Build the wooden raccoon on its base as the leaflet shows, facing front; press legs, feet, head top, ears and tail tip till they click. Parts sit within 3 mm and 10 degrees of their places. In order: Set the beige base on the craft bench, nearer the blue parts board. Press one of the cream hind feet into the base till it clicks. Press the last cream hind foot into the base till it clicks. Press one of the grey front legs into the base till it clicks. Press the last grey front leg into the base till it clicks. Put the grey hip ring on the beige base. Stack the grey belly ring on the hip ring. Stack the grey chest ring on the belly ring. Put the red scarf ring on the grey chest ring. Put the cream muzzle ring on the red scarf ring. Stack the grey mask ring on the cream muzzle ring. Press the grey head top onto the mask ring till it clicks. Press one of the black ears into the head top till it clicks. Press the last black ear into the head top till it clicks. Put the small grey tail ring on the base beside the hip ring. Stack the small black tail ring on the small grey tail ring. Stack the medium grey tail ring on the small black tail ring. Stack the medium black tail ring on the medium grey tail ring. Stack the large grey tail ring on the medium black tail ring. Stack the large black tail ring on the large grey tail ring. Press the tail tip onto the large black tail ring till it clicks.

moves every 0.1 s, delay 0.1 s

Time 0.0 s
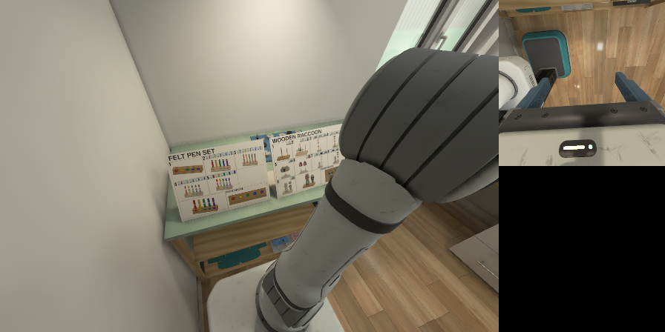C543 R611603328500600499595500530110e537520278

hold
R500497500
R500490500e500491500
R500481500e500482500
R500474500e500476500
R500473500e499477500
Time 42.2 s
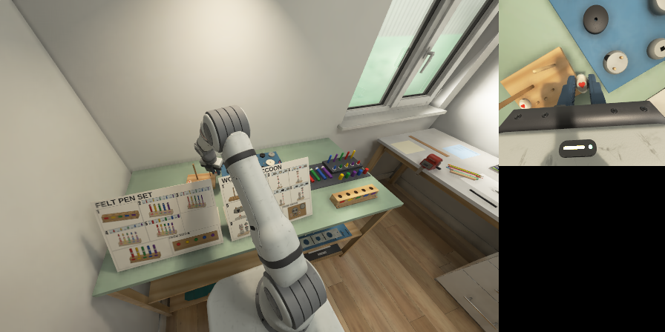C543 R454671414507597524597499476021e489555337

R453516497500482500500
R471524498500489500500
R487524499
R497516500500499501500
hold
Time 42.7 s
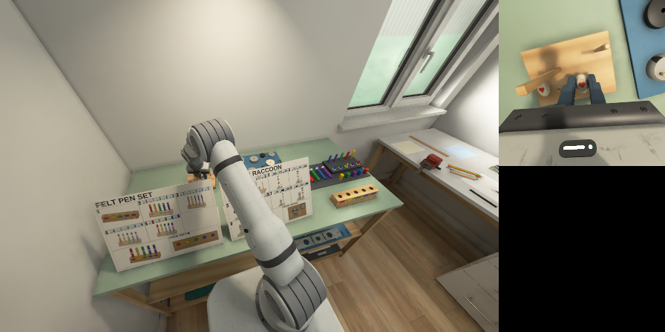C543 R438680413502597524600499498021e479564339

hold
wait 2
R501501500
R501503499500499500500
R501505499
R500506499
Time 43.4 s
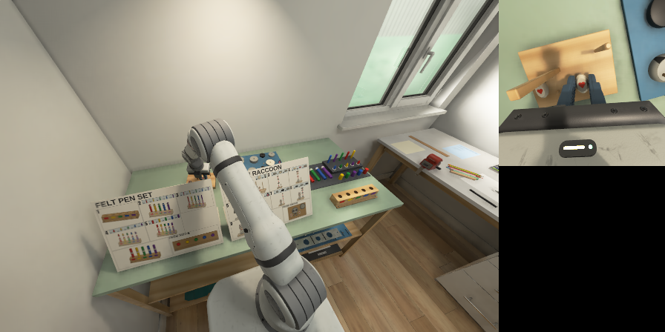C543 R438681413501597524600499499021e478565340

R500506500
R500506500
R500505500
hold
hold
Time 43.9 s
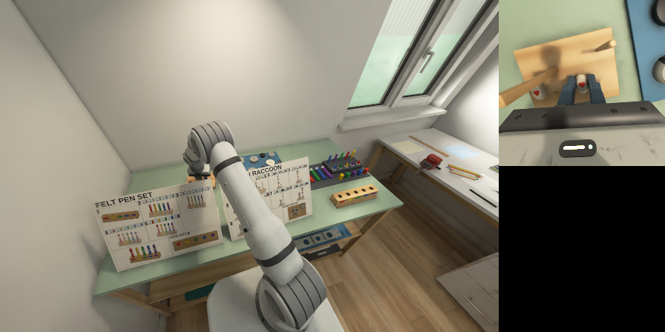C543 R438684413501597524600499499021e478567340

hold
R500501500
R500503500500500500510
R500503500500500500508
hold
hold
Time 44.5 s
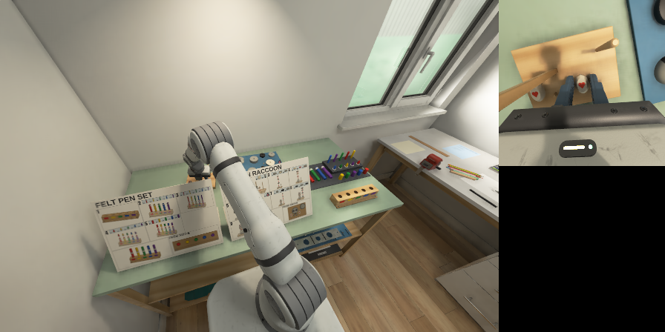C543 R438685413501597524600499499031e478568341

R500499500
R500495500
R500491500
R500488499
R500489499
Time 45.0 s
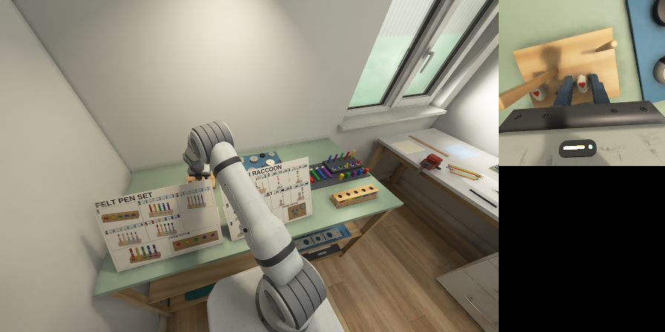C543 R438683413501597525600499499029e478566340

R500492500
hold
hold
R500500500500500500483
hold
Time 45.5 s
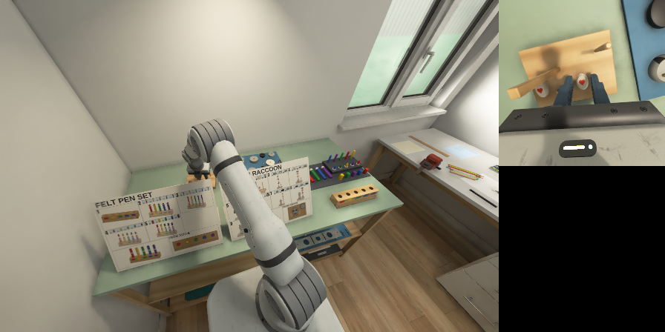C543 R438681413501597524600499499029e478565339

hold
hold
hold
hold
R500501500
R500504500
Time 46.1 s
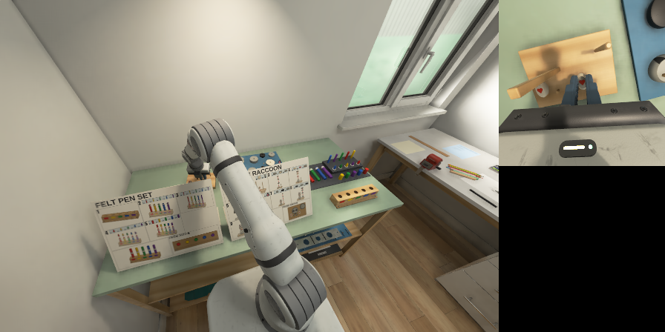C543 R438681413501597524600499499012e478565339

R500508500
R500511500
R501512500
hold
R501512500
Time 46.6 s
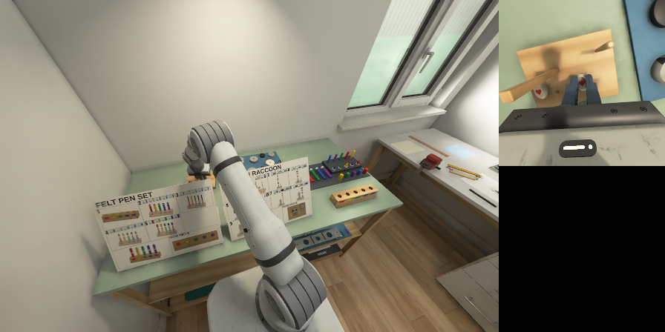C542 R437682413500597525600500499012e478566341

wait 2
R501502500
R503491500
R513478501500503499500
R526468502500506500503
R544475504500510500500
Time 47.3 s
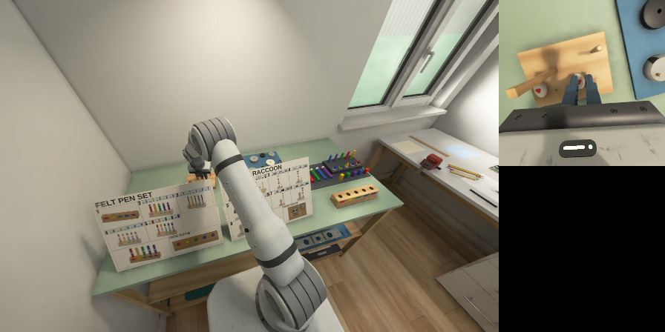C543 R441677413502597525600499497012e480563339

R557489505500513500505
R565498506500515500500
R566498506500515500500
R566498506500516499500
R566498505500516499503
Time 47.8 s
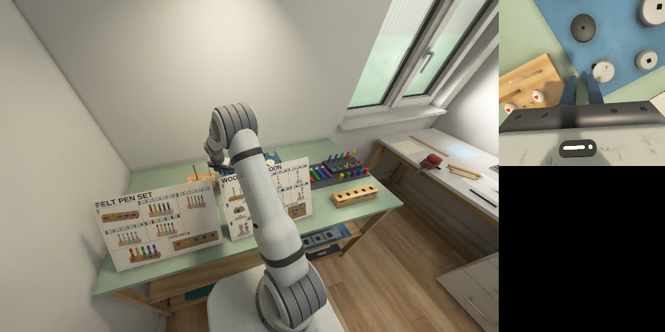C543 R473672416507597523596500472017e496553339

R566498505500515499500
R566498505500515500500
R566498506500515500500
R566498506500516499504
R566499505500516499500
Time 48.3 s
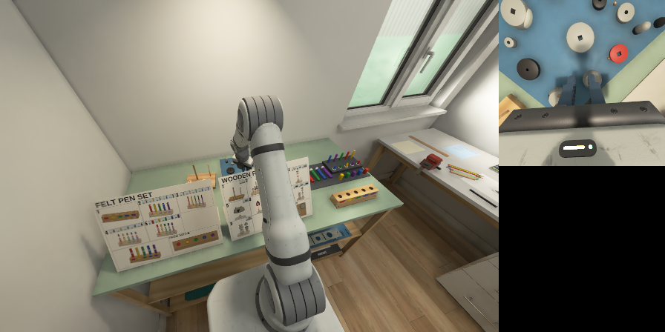C543 R503671418513597521586500450024e509550340

R566499505500515499500
R563501505500514500500
R556505505500513500500
R538513503500509500500
R519518501500505499500
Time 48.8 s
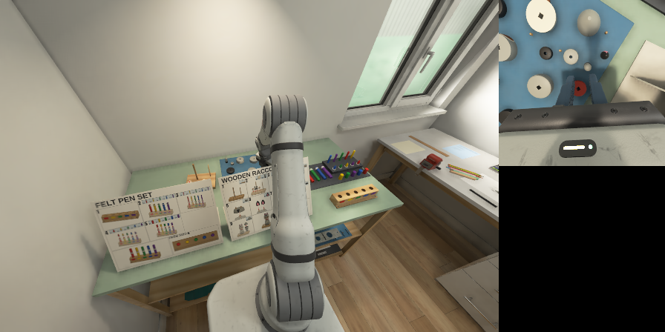C543 R534673420517597517571500429024e525551344

R506514500
hold
R500500500
hold
hold
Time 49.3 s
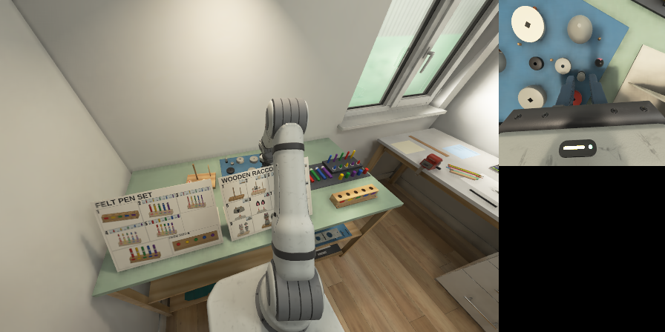C543 R536677420519597517570499428024e526553346

R500507501
R500514501
R500518501
R500516500
R500510500
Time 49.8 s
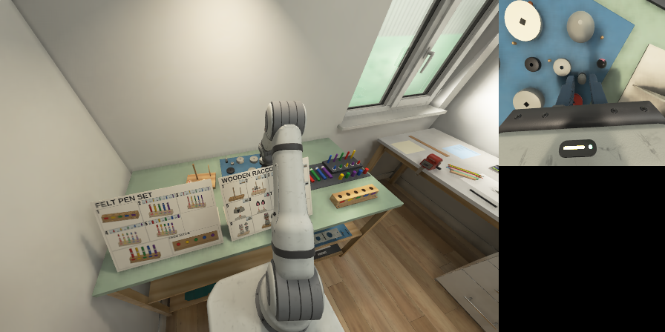C543 R536683420518597517570499428024e526557349

hold
hold
R500500499500500500483
hold
hold
hold
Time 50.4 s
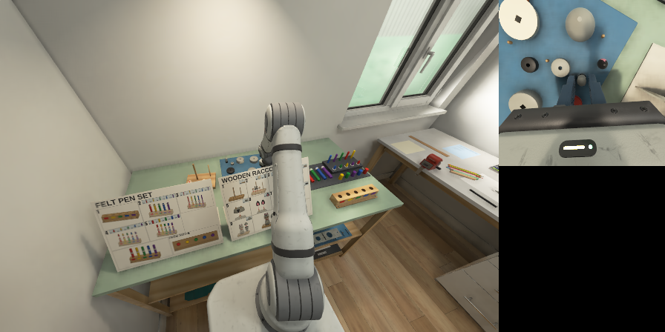C543 R536684420519597517570499428017e525557349

R500500500
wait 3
R499489500
R495478499500499500500
R477474497500494500500
R457479494500489500500
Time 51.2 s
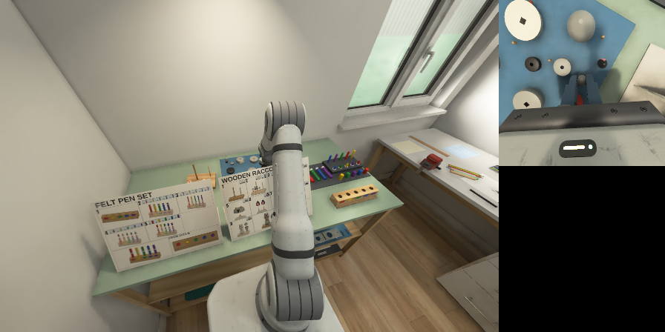C543 R534679420518597517570499429014e524553346

R440487492500486500500
R433493491500484500500
R430496491500483501500
R429497490499483501500
R429496490499483501500
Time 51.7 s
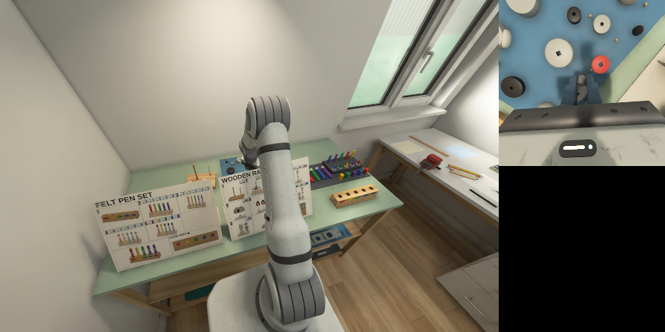C543 R504674417513597521586499450014e509550341

R429496490500483500500
R429496491500483500500
R429497491500483501500
R429496491500483501500
R430496490500483501500
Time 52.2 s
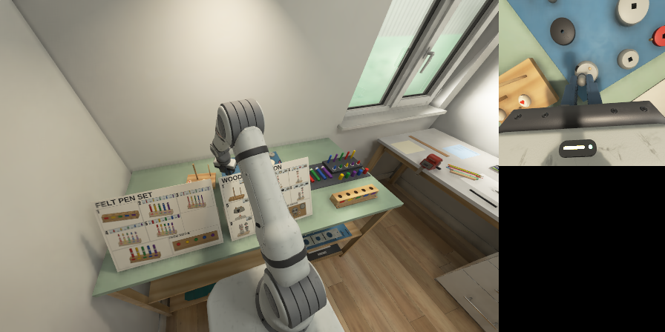C543 R468672412507597524597499477014e493552337

R430496490500483500500
R430497490500483500500
R432498491500484501500
R438501492500485501500
R457510494500490501500
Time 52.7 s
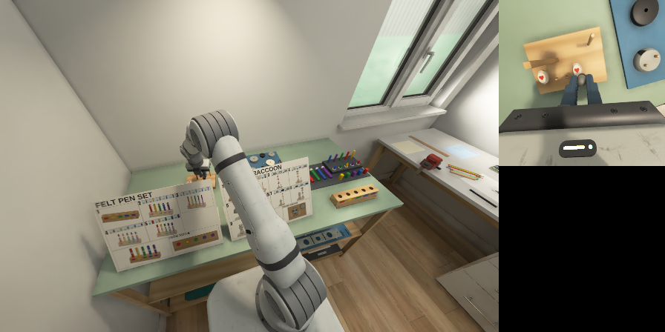C543 R434671408500597525600499505014e478560334

R478518497500495500500
R494515499
R500507500
R501500500500500501500
hold
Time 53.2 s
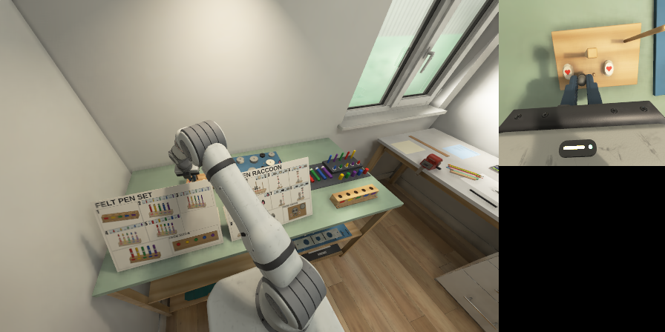C543 R425676407498597524599499512014e474564334

hold
hold
R500501500
R500503500
R500505500501500500500
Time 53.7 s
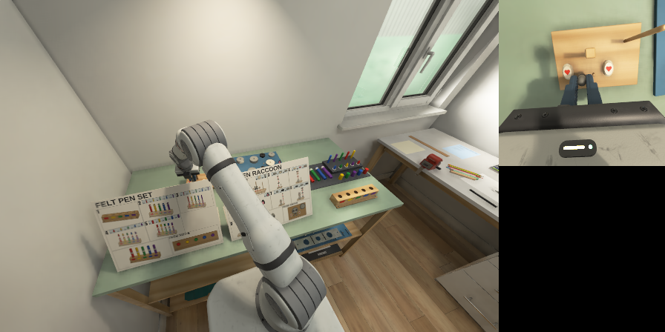C543 R425676407498597524599499512014e474564335

R500506500
R500506500
R500506500
R500505500
hold
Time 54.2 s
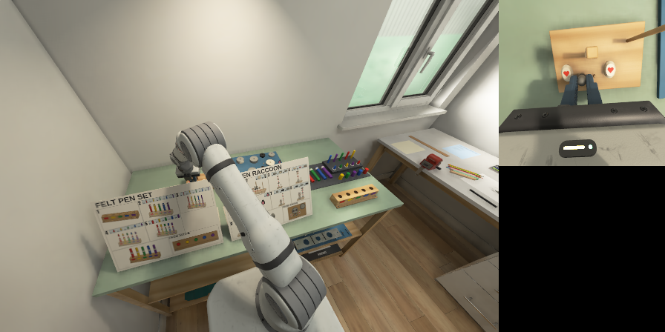C543 R425679407498597525599499512014e473565335

hold
hold
R500503500
R500507500
R500510500
R500510500
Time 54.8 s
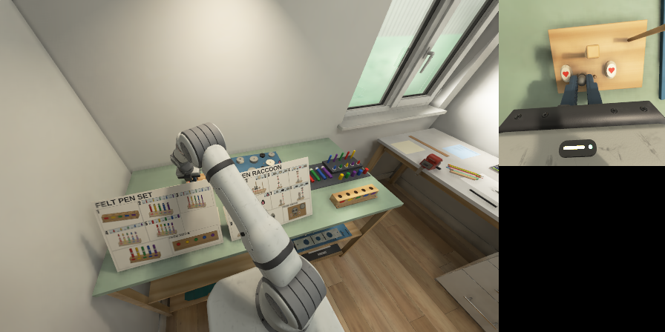C543 R425681407498597525599499512014e472567336

hold
hold
R500509500
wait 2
R500504500
R500501500499500500510
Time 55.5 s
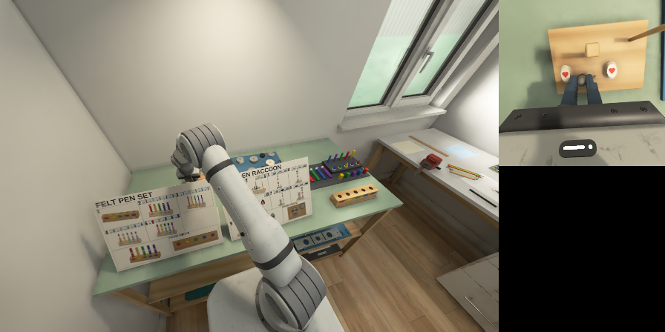C542 R425681407497597526599499512014e472567337

R500500500499500500508
hold
hold
R500497500
R500488500
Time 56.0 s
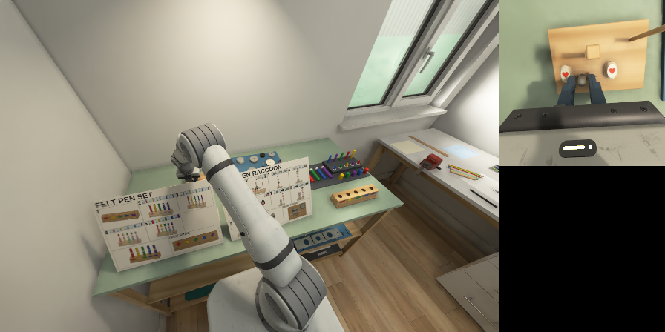C543 R425681407497597525599499512022e473567336

R500475500
R501459500
R502448501
R506443507500499500500
R512448515501497500500
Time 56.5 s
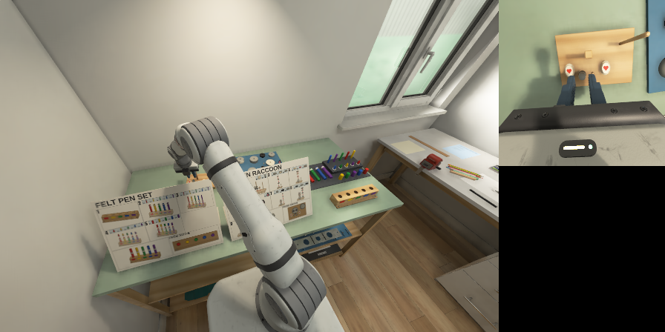C543 R425667407497597525599500512022e476559332

R522465528501496500500
R530484539502494500503
R536504547502494500500
R538515550502493500500
R540520552503493501500
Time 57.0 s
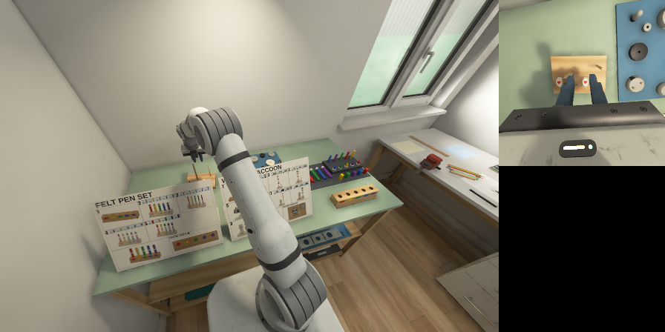C543 R439654424495596527598499521025e486558339

R541521553503492501500
R542521553503492501500
R540522551503493501500
R535528545503494501500
R529532537503495500500
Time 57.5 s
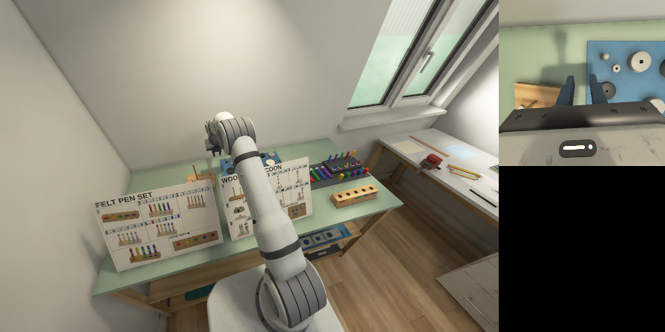C543 R457663448490595530595500532025e494570351

R518533523502497500500
R508529511
R502517502
R500507500
hold
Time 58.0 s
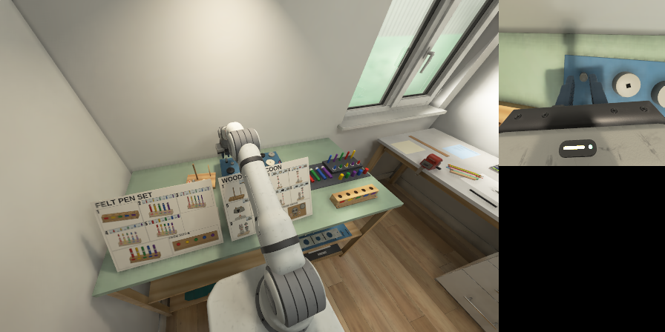C543 R465678458489594531593499537025e498583360

hold
hold
R501506501500499500500
R502513502
R502518502
R501517501
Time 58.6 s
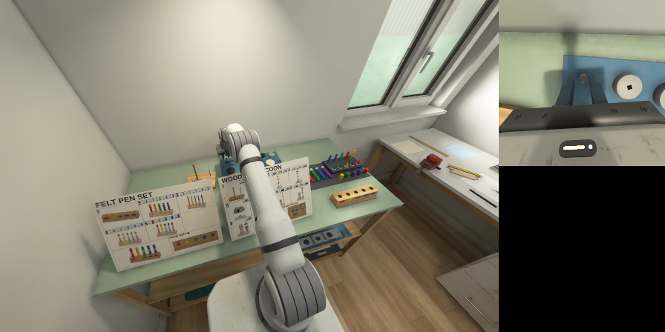C543 R466681459488594531593499538025e498586361

R500510500
hold
R500500500
R500500499500500500483
hold
R500500500
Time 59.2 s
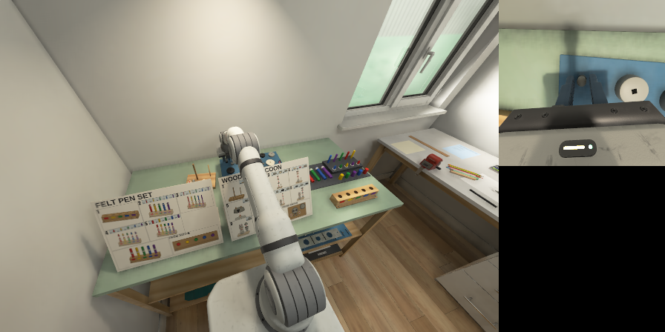C543 R466685459488594531593499538025e498588361

hold
hold
hold
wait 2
R500490500
R500478500
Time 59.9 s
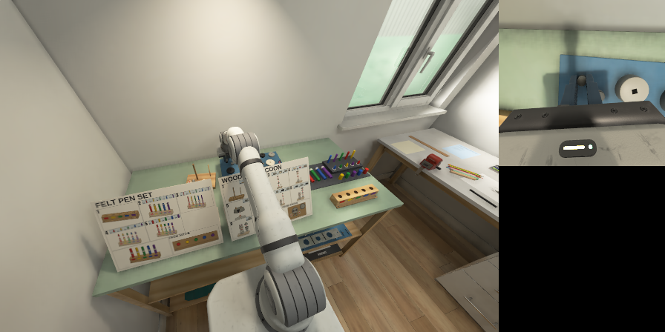C543 R466684459488594531593499538014e498587361

R500461500
R500451498
R498445496500498500500
R494447491500495500500
R485459478500487500500
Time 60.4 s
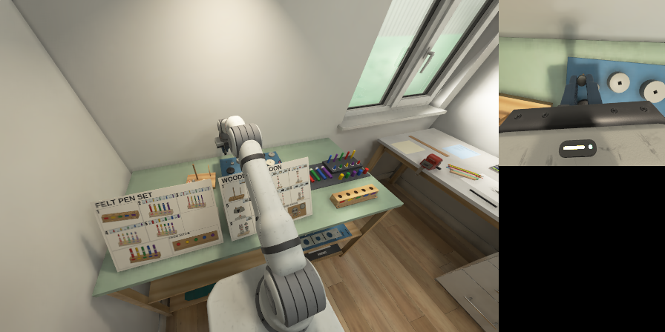C543 R465664458488594531592499539014e499578357

R476473464500479500500
R468486452500472500500
R463492446500469500500
R462496443499467500500
R462497443499467500500
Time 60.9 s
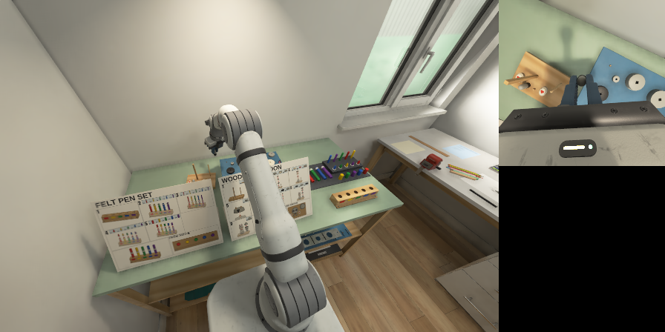C543 R451653438476594524569499573014e497561346

R464499446499468500500
R467504451500471501500
R471515458500475501500
R476526464500479500500
R483536475499485500500
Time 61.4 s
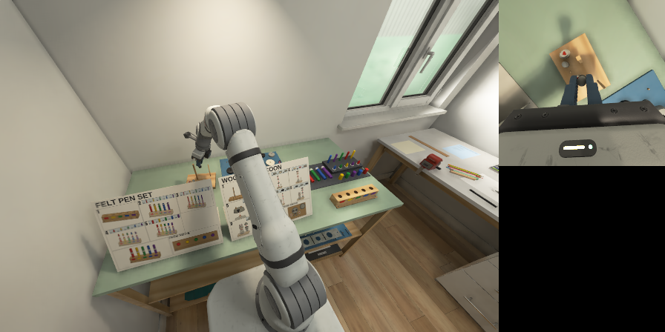C543 R435656414468594510525499597014e492553338

R489541484499491500500
R495538493500496500500
R498529497
R500515499
R501506500
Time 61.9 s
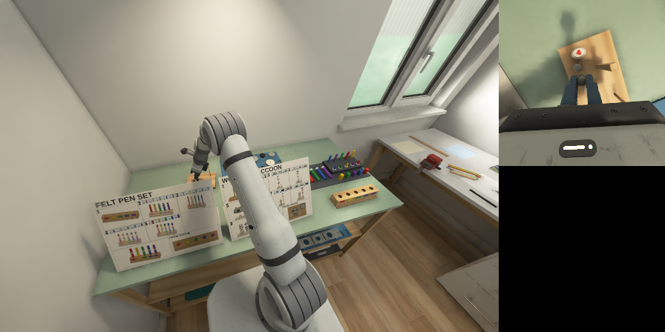C543 R431674407467594505514499599014e486561341

hold
hold
hold
R501505499500500501500
R501510499500500502500
R501513499
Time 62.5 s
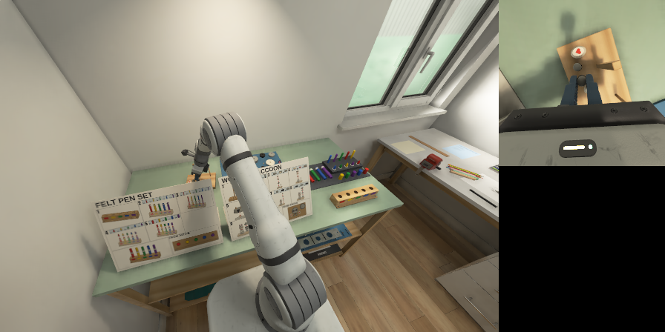C543 R431675408466594505514499599014e486561341

R500510500
R500508499
R500506500
hold
hold
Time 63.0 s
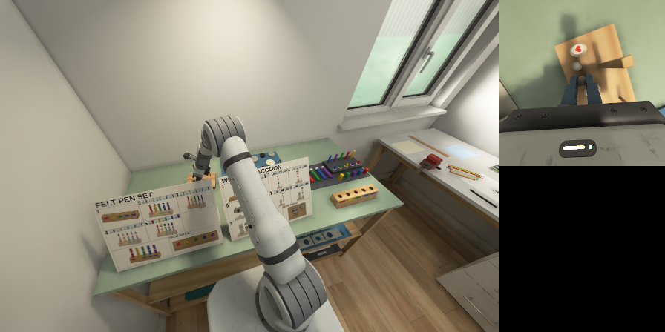C543 R431680407465594505514499599014e486564343

hold
R500503500
R500507500
R500510500
R501509500
R501509500
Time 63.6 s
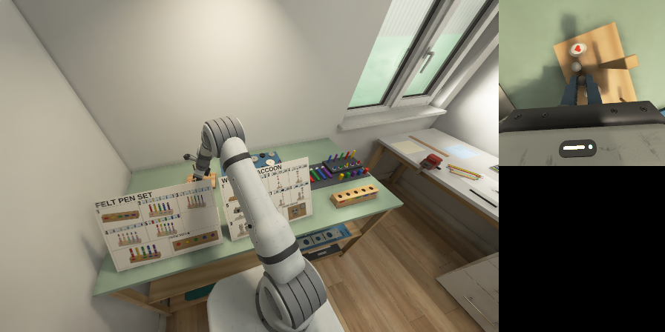C543 R431681408465594505514499599014e485565344

hold
R501508500
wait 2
R501504500
R501501500499500499510
R501500500500500499508
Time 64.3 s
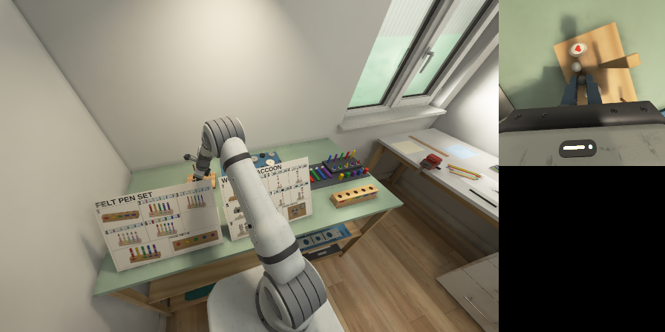C543 R431681407465593505514500599014e486565344

hold
hold
R500498500
R501490500
R505480501499500498507
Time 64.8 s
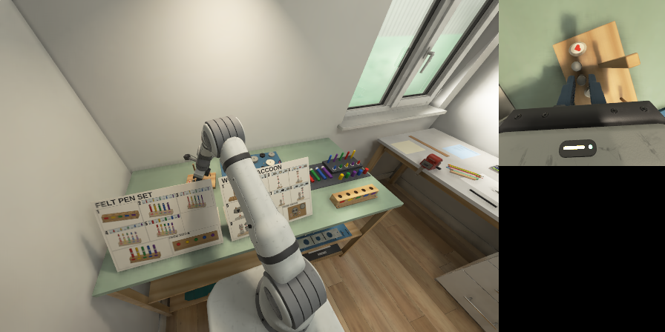C543 R431681407465594506514499599022e486565344

R522477507498501493500
R541482514498503488512
R557491520497504483500
R564497522496505480509
R568501524496505478500
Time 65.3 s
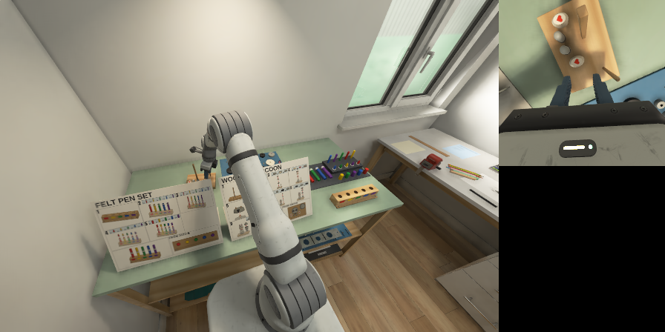C543 R448673413482598503518500598040e490561343

R569502524496505478508
R569502523495504478500
R569502523495504478508
R568502524495504479500
R568502523494505479507
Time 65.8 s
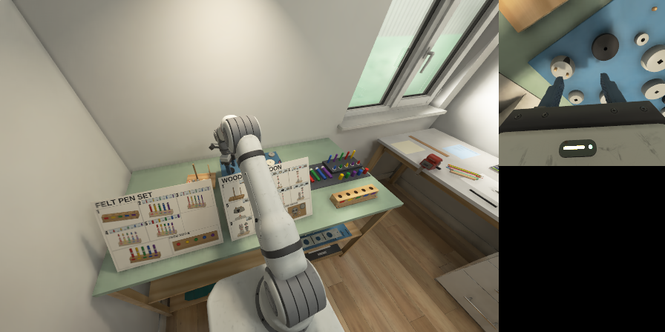C543 R485674426522597494526500597061e498570353

R565505522494505480500
R559509520495504482500
R540515513496502487500
R521519506498501493500
R506515502
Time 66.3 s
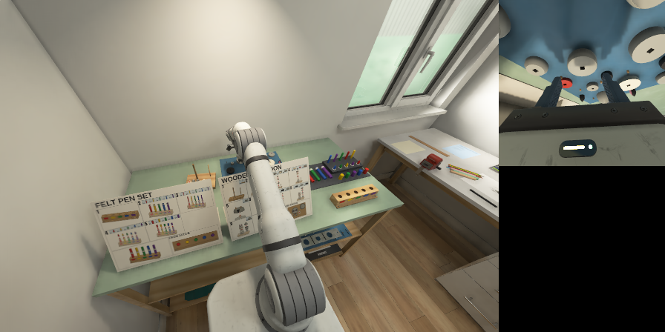C543 R509679434544588485532501595068e503585362

R502507500500500499500
hold
hold
hold
R500506499500498500500
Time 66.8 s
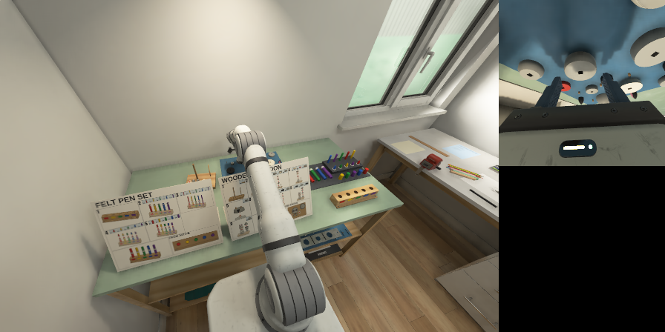C543 R510680434545588485532500595068e503587363

R500511498500496500500
R500515498
R500514500
R500509500
hold
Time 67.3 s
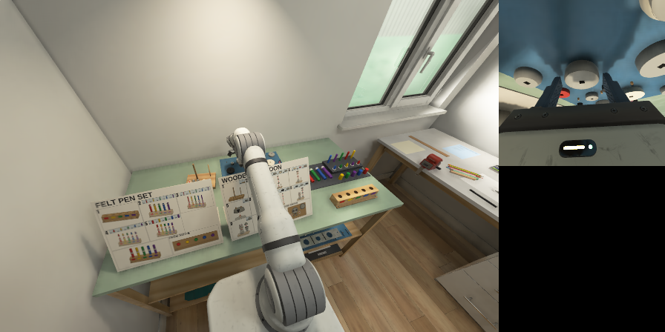C543 R510687433546588486528501596068e503589363

hold
R500499500500500500480
hold
R500500500
hold
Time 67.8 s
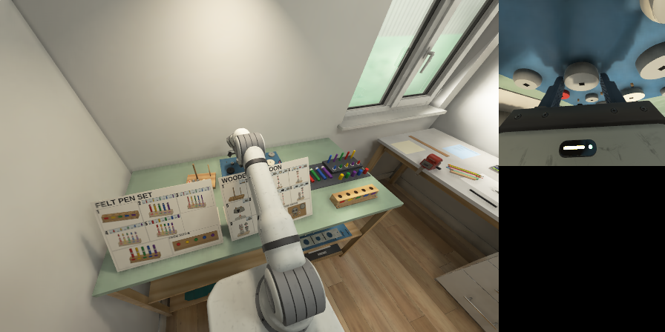C543 R510686433546588486528501596058e503589363

R500500500
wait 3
R500490500500499500500
R497479499500497500500
R484469497501489500500
R468468493500479500500
